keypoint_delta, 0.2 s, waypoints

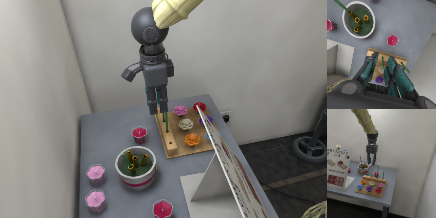R -40 496 602, 1 100 2, -21 -2 98, 26. Camera 671, -3 65 76, 100 4 0

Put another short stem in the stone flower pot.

R507518518499500495499501495
